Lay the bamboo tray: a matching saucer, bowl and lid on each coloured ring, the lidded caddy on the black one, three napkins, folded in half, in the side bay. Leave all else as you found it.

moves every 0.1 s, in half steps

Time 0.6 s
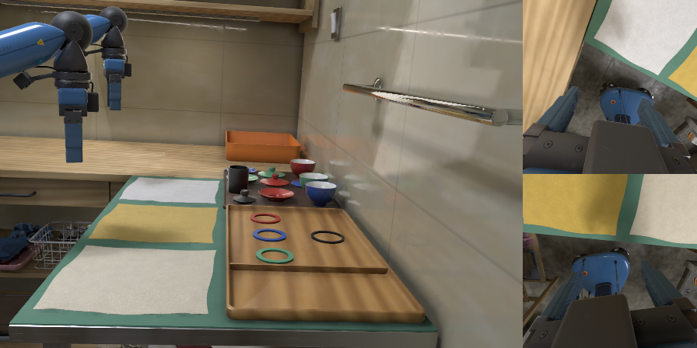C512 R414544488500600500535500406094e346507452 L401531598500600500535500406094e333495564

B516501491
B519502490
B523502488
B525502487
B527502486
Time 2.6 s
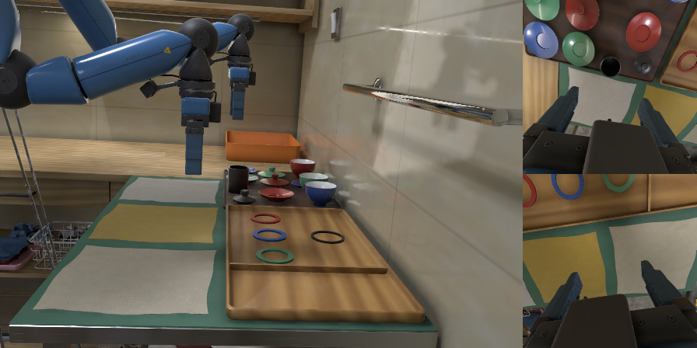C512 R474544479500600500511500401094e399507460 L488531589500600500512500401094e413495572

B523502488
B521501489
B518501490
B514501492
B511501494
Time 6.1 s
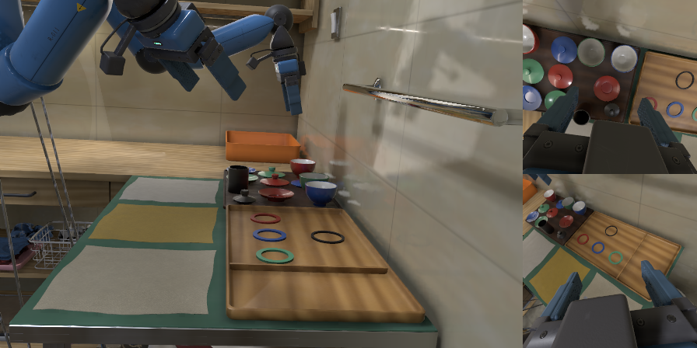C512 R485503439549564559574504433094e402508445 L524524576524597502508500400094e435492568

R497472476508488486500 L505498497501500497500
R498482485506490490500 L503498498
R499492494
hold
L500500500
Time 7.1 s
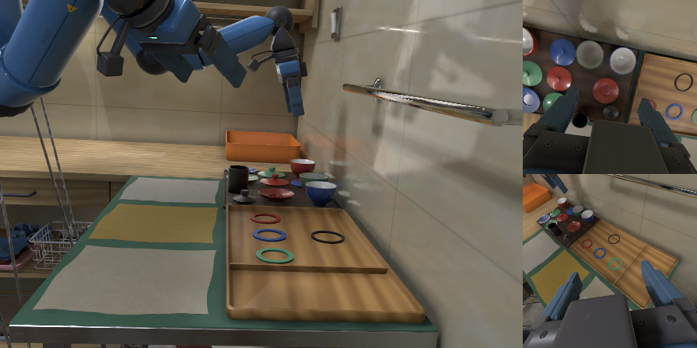C512 R485501435550557565579500439094e404509442 L526525575526597502508500400094e435493568

R500538500e500538500 L500538500e498538501
R500548500e497542502 L500548500e497542499
R500550500e497542502 L500550500e497544499
R500546500e498542501 L500546500e498542501
R498542501e498540501 L500540500e498542501
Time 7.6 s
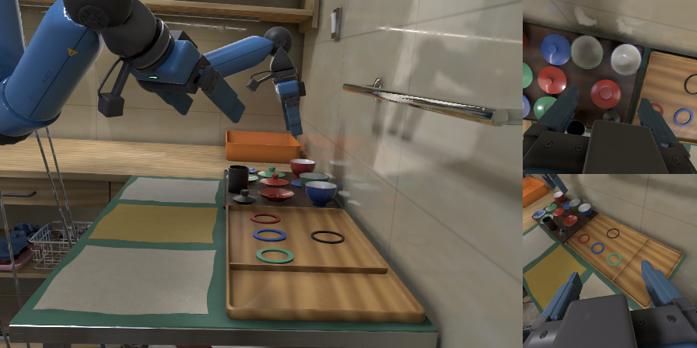C512 R485514435550557565579500439094e404520442 L526538575525597502508500400094e435505568

R498540501e500540500 L500538500e498540501
R500536500e502540499 L500536500e500540500
R500536500e502540499 L500538500e500540500
R500538500e500540500 L500538500e500540500
R500540500e500540500 L500540500e498540501
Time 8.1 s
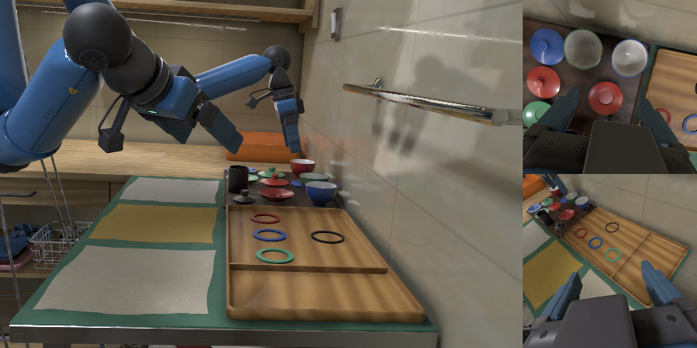C512 R485525435550557565579500439094e404531442 L526549575525597502508500400094e435516568

R500540500e500540500 L500538500e500540500
R498540501e500540500 L500540500e498540501
R498540501e500540500 L500540500e498542501
R499540498e500540500 L498540501e498542501
R499538498e502540499 L498536501e500540500
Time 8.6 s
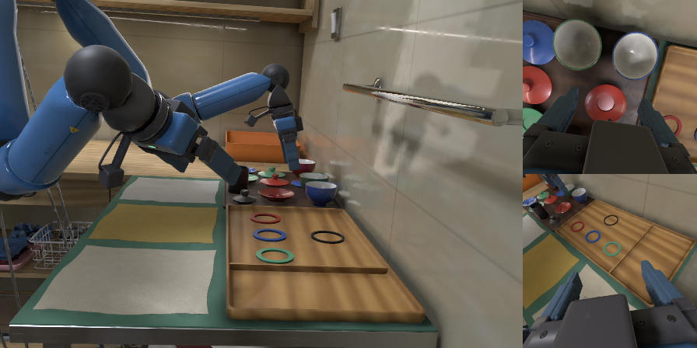C512 R485536435550557565579500439094e403542442 L526560575526597502508500400094e434527568

R500534500e502540499 L500534500e500540500
R500528500e505538497 L500528500e503538501
R500518500e505528497 L500518500e503528501
hold
hold
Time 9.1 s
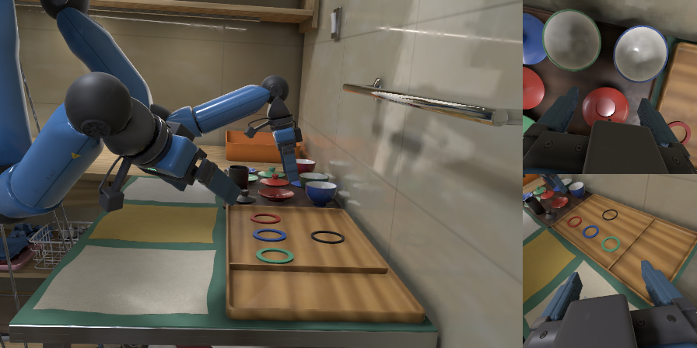C512 R485542435550557565579500439094e404551442 L526567575526597502508500400094e435535568

hold
hold
hold
L499514498
L499528498
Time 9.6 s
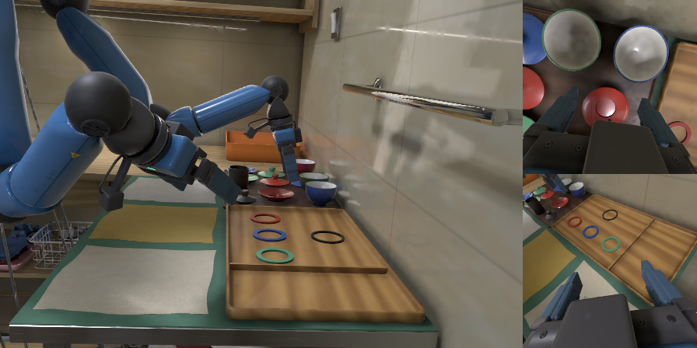C512 R485542435550557565579500439094e404550442 L526568575525597502508500400094e435535568

L499540498
L500544500499500498500
L500544500
L497536499
L495524499
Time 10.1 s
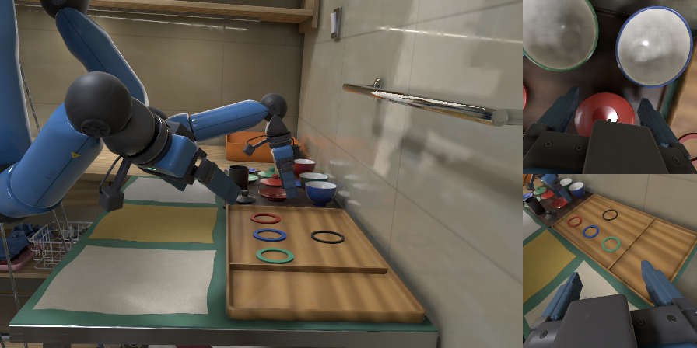C512 R485542435550557565579500439094e404550442 L525579575526597502508500400094e432537568

L493512500
L490504499
L490500499
hold
L497500499
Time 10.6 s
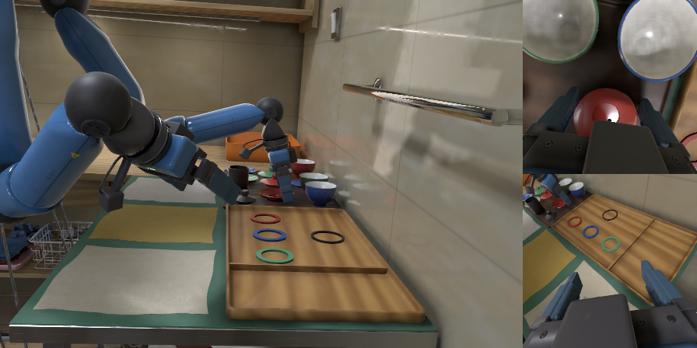C512 R485542435550557565579500439094e404550442 L523581575526597502508500400094e430539567

hold
hold
L500500500500500500494
hold
hold
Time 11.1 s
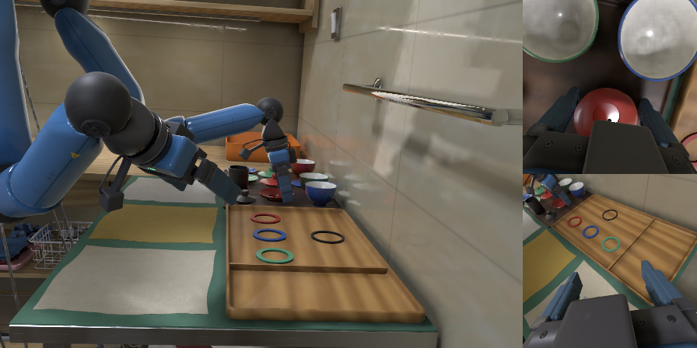C512 R485542435550557565579500439094e404550442 L523581575526597502508500400093e430539567

hold
hold
L500500500500500500494
hold
hold
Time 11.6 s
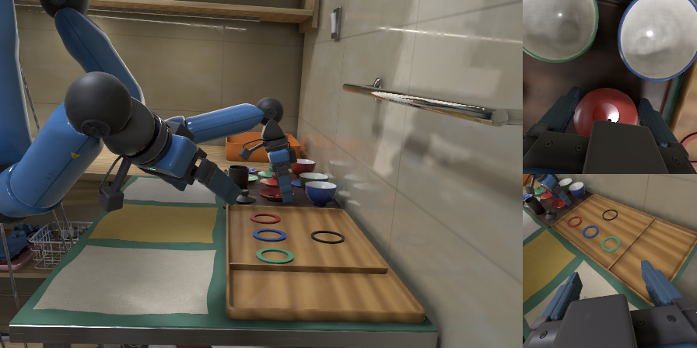C512 R485542435550557565579500439094e404550442 L523581575526597502508500400092e430539567

L500492500
L500482500
L500478500
L500478500
L500480500
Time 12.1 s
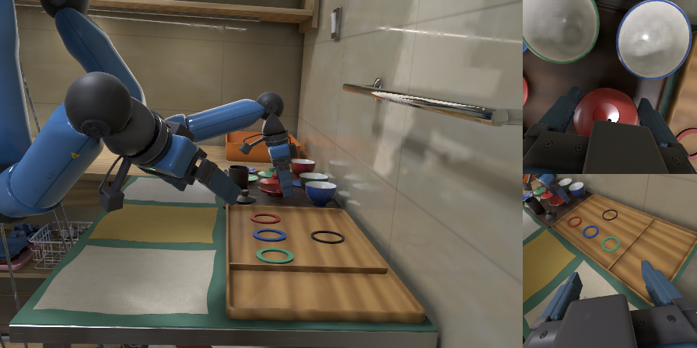C512 R485542435550557565579500439094e404550442 L523577575526597502508500400092e430538567

L498484501
L500490500
L500496500
hold
hold
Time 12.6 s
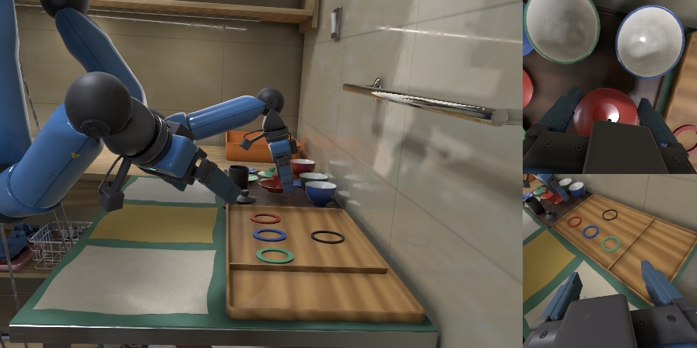C512 R485542435550557565579500439094e404550442 L523575575526597502508500400092e431538567

L499492491
L500484481500502500500
L499480468500506500500
L497480455500510500500
L492486444500512500500
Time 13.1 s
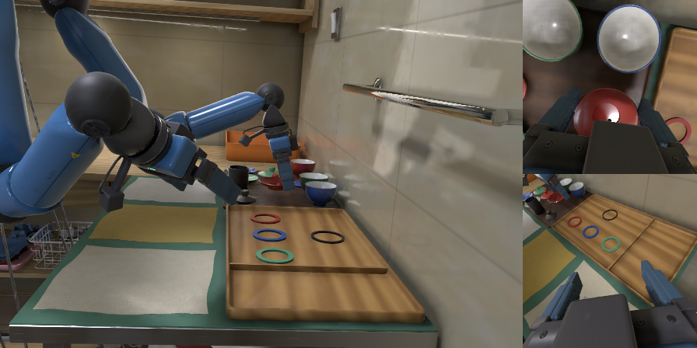C512 R485543435550557565579500439094e404550442 L523571568526597501503500400092e431538565

L489492434498514501500
L489496430498516501500
L488500428500516500500
L485500428500516500500
L485500428500516500500
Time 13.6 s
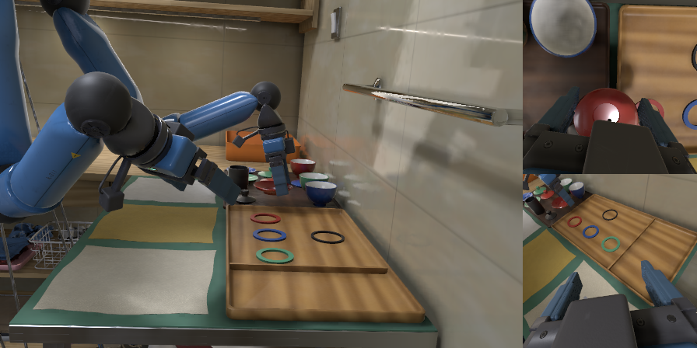C512 R485543435550557565579500439094e404550442 L520570549526597497489500401092e429539558

L488498428500516500500
L488500433500514500500
L489502442498514501500
L490506452498512501500
L494510466500508500500
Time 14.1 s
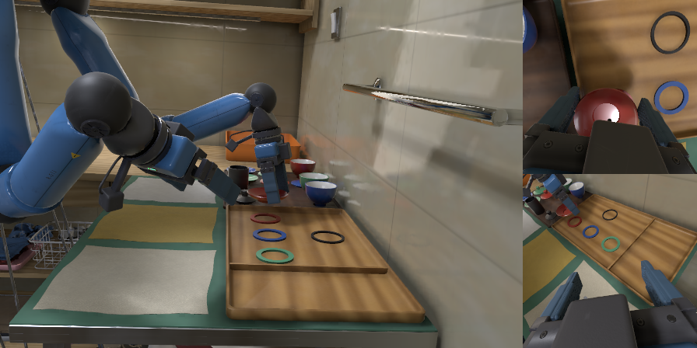C512 R485543435550557565579500439094e404550442 L516571531525597493475500403092e428539552

L497516479500504500500
L498520485
L498520489
L499520494
L501516497
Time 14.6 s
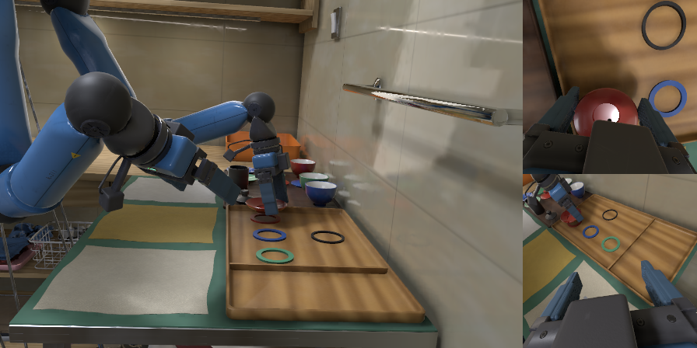C512 R485543435550557565579500439094e404550442 L516576527525597493474500404092e427540551

L500510500
hold
hold
hold
L499502498
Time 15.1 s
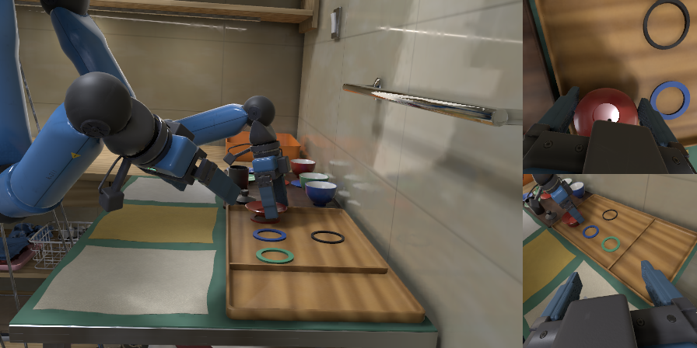C512 R485543435550557565579500439094e404550442 L516578527525597493474500404092e426540551

L499506498
L500508500
L500508500
L498508501
L498508501
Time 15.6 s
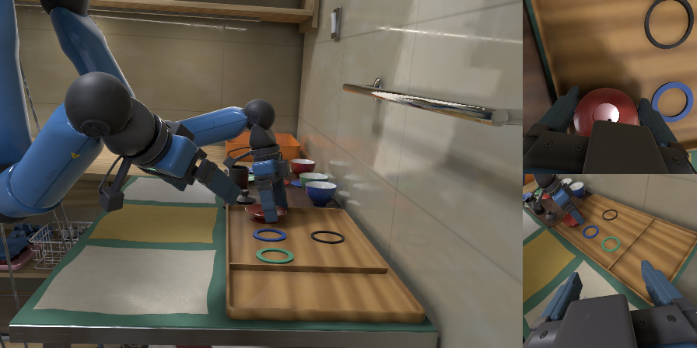C512 R485543435550557565579500439094e404550442 L516580527525597493474500404092e426540551

hold
hold
L500500500500500500510
hold
hold
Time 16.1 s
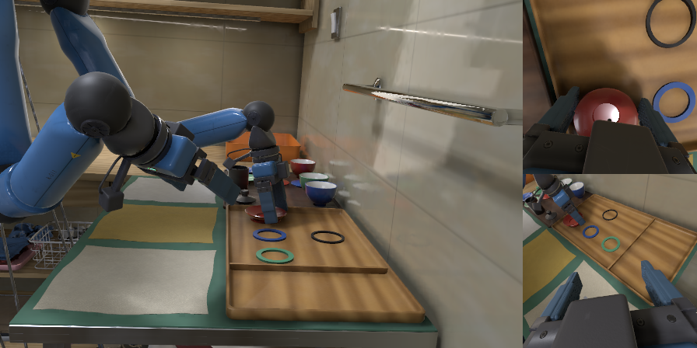C512 R485542435550557565579500439094e404550442 L516581527525597493474500404094e426540551

hold
hold
hold
hold
L506492499
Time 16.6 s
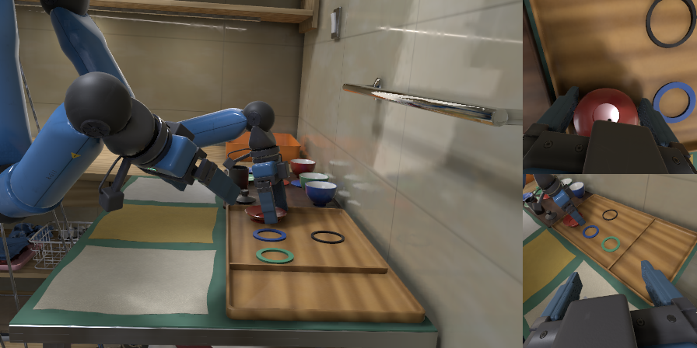C512 R485543435550557565579500439094e404550442 L516581527525597493474500404094e426540551

L512486497
L511476498
L505464501
L502450508
L500446516
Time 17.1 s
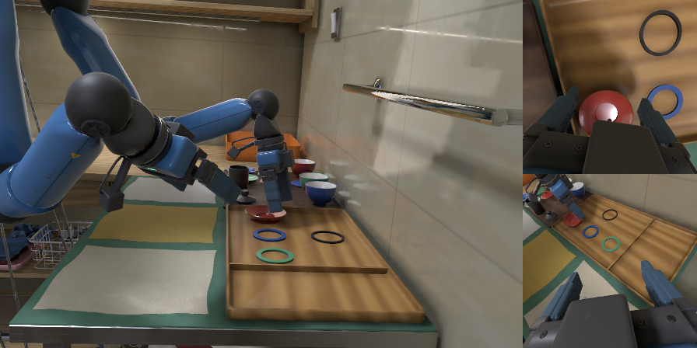C512 R485543435550557565579500439094e404550442 L518572527525597493474500404094e429538551

L496456537500498500500
L489472560500496500500
L484486579500494500500
L482494590500494500500
L482498595500494500500
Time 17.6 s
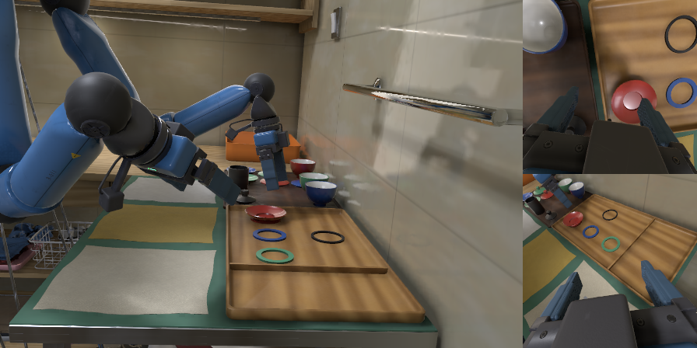C512 R485543435550557565579500439094e404550442 L515565545525597494478499403094e427540558

L480500596500494500500
L479498594503494501500
L481498593503494501500
L482498595500492500500
L480498596500492500500
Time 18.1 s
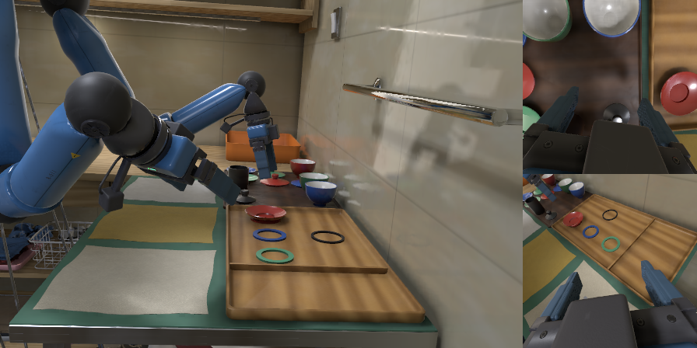C512 R485543435550557565579500439094e404550442 L510565571526597495484500401094e423543567

L480498596500494500500
L482498595500494500500
L481498593503494501500
L481498593503494501500
L482498587500494500500
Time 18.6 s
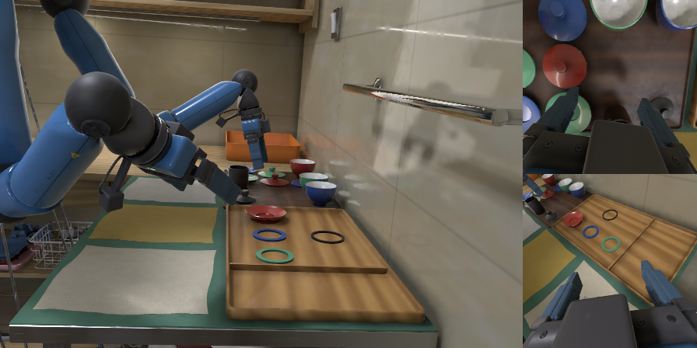C512 R485542435550557565579500439094e404550442 L505564598526597497489500401094e421542577

L483500580500494500500
L486508566500494500500
L490516550502496499500
L493528532
L494536517501498502500
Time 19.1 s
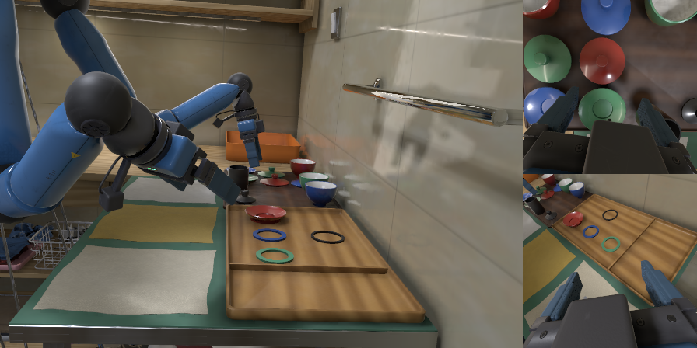C512 R485542435550557565579500439094e404550442 L501568614526596498493500400094e420542583

L497540507
L497540502
L497538499
L498532501
L496520500
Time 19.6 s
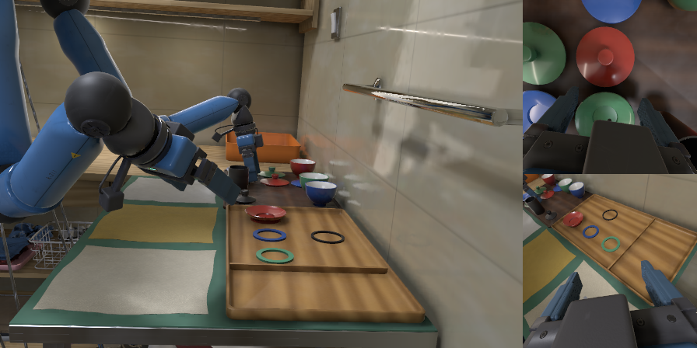C512 R485542435550557565579500439094e404550442 L501579615525597498494500400094e417544582

L491510501
L489504502
L491500501
L495498499
hold
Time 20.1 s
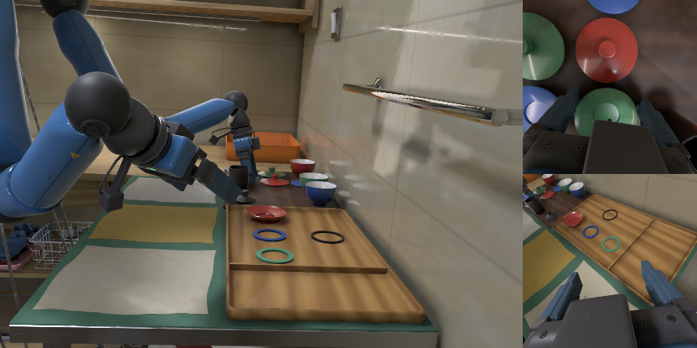C512 R485542435550557565579500439094e404550442 L499580615526597498494500400094e415545581

L500500500
L500500500500500500494
hold
hold
hold
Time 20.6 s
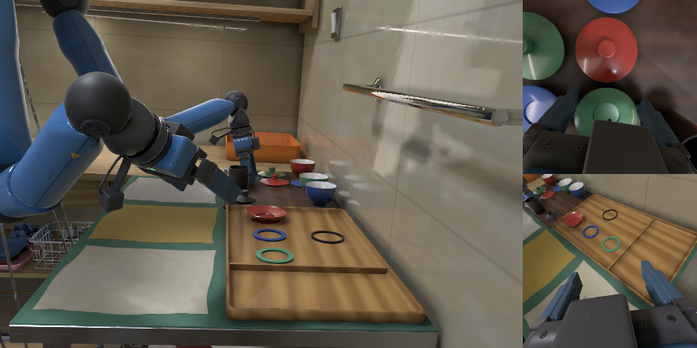C512 R485542435550557565579500439094e404550442 L499580615526597498494500400094e415545581

hold
hold
hold
L500500500500500500494
hold
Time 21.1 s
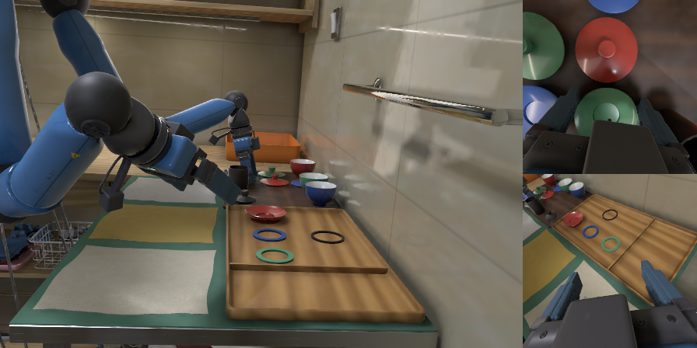C512 R485542435550557565579500439094e404550442 L499580615526597498494500400092e415545581

hold
L500488500
L500474500
L503460501
L504450500
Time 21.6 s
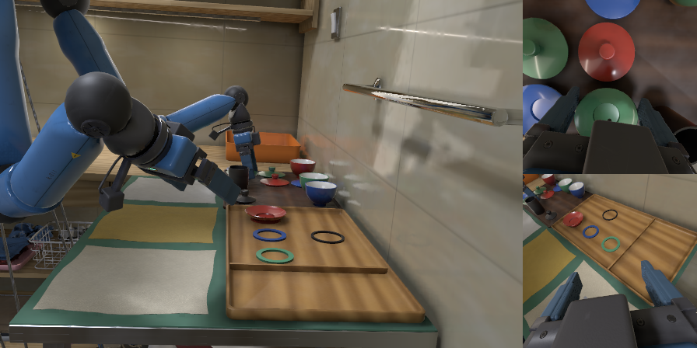C512 R485543435550557565579500439094e404550442 L499575615526597499494500400092e416544582

L506446494
L513450487
L526464473500498500500
L537478457
L548490444500496500500
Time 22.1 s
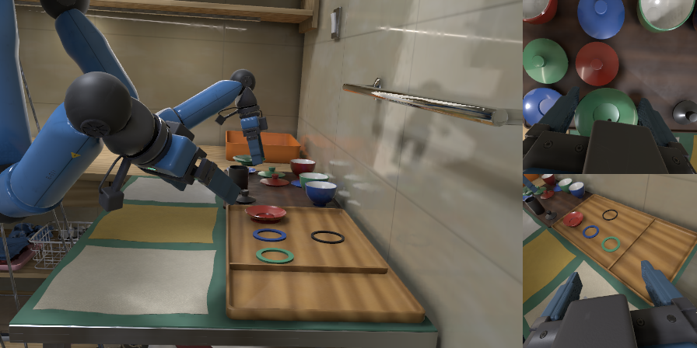C512 R485542435550557565579500439094e404550442 L505564609526597499495500400092e423541581

L554496435
L551498430499496498500
L544498425499496498500
L534500419500494500500
L524502411500494500500
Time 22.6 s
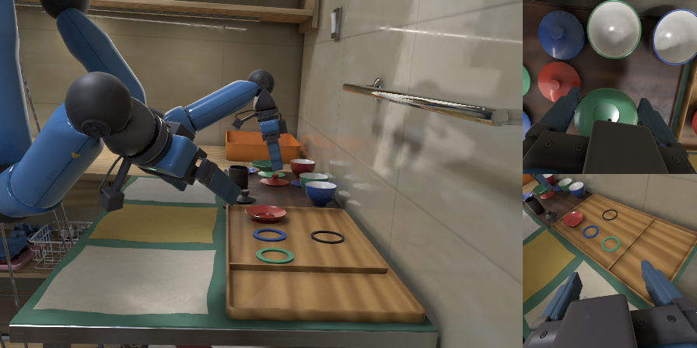C512 R485543435550557565579500439094e404550442 L517564589526597500500500400092e430538574

L514500406500494500500
L505500404500494500500
L501502404499494498500
L500502402499494498500
L500502402500494500500
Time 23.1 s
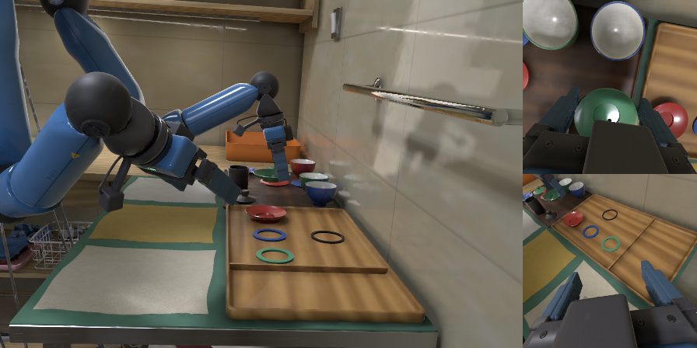C512 R485543435550557565579500439094e404550442 L519565562527596502506500400092e430539563

L500502402498494501500
L500502402498494501500
L501502404500494500500
L501502404500494500500
L500502402500496500500
